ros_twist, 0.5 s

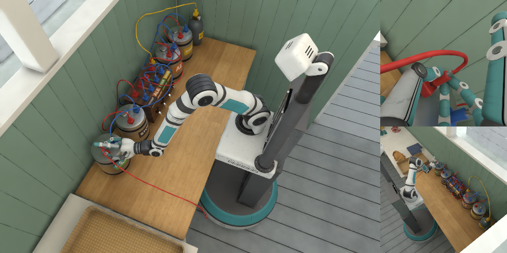R 657 389 234, 92 37 -12, 36 -93 -6, 13, tips 0 -14 146, 103 -33 138, 7 13 145, -7 13 145, -112 -36 129. Base. Camera 62 758 1395, 20 -47 -86, -92 -38 0

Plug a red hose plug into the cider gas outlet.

twist: {linear: {x: 0.000, y: 0.000, z: 0.000}, angular: {x: -0.01, y: 0.01, z: 0.00}}
gripper: {position: 0.019}
thumb: {thumb_x: 0.000, thumb_y: 0.000, thumb_z: 0.000}
index: {index_x: 0.000, index_y: 0.000, index_z: 0.000}
middle: {middle_x: 0.000, middle_y: 0.000, middle_z: 0.000}
ring: {ring_x: 0.000, ring_y: 0.000, ring_z: 0.000}
little: {little_x: 0.000, little_y: 0.000, little_z: 0.000}
cmd_vel: {linear: {x: 0.000, y: 0.000}, angular: {z: 0.000}}
